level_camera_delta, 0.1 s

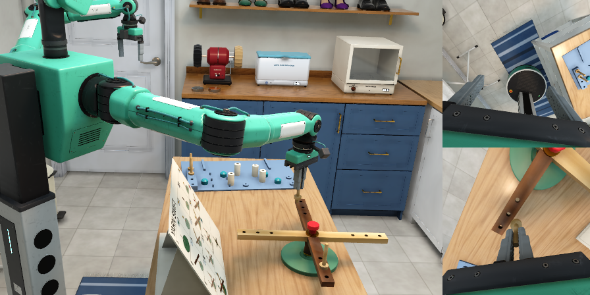R 271 646 1331, 0 100 1, -73 0 -68, 9. L -378 386 2016, 0 100 0, 80 0 -60, 110. Base. Camera 818, 1 37 93, 100 -4 0

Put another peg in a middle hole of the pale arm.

R540496464499506499491 L500500500500500500500 B500500500
